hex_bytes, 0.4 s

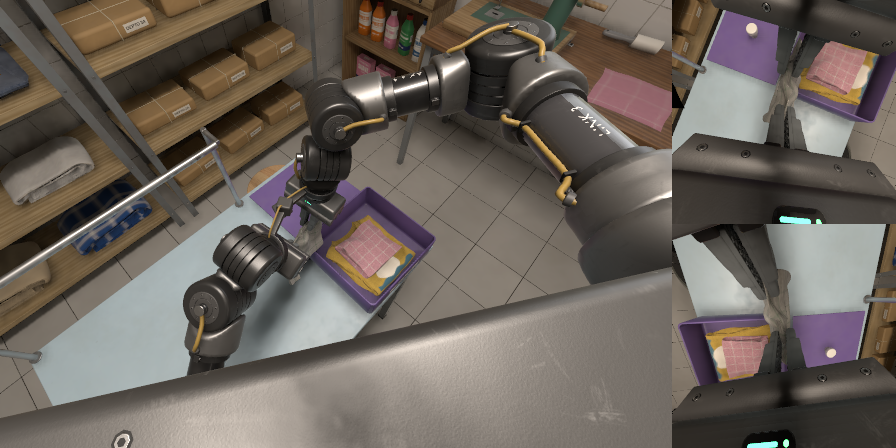R -61 582 340, -21 98 -1, -82 -17 54, 9. L -94 581 281, 15 85 50, 82 17 -54, 3. Base. Head -12 60. Camera 797, 0 87 50, 100 0 0

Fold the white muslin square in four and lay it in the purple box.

800800800800800800F3F800800800800800800F478008005AF800800
